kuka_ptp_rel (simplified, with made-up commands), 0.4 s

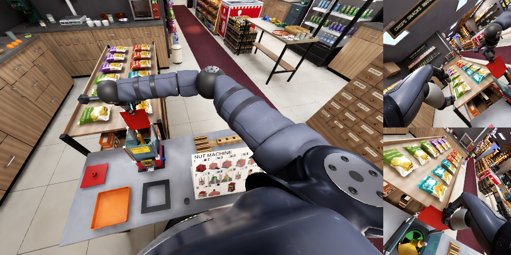R joints 87 6 -93 76 48 -85 88, 635 25 386, 3 -3 -100, 96 -26 4, 0, tips 15 38 125, 24 52 126, 6 53 125, -10 42 58, -22 41 53. L joints -45 70 64 126 98 -41 -9, 459 371 561, 52 -25 -82, -74 35 -57, 35, tips 15 -22 124, 24 -71 125, 7 -71 125, -10 -40 66, -22 -39 59. Torso joints 879. Base. Head -27 52. Camera 117 -33 823, 55 -28 -79, -45 -89 0

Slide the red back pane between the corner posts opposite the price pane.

R: PTP_REL {A1 -1.49, A2 -1.53, A3 -1.95, A4 -2.11, A5 -0.79, A6 0.07, A7 3.45}
R: SET_index({index_x 0.1, index_y 1.1, index_z 0.2})
R: SET_ring({ring_x 0.0, ring_y 0.1, ring_z 1.0})
R: SET_little({little_x -0.1, little_y -0.2, little_z 1.4})
L: PTP_REL {A1 -0.02, A2 -0.09, A3 -0.13, A4 -0.09, A5 0.12, A6 0.09, A7 -0.27}
L: GRIP(34.3)
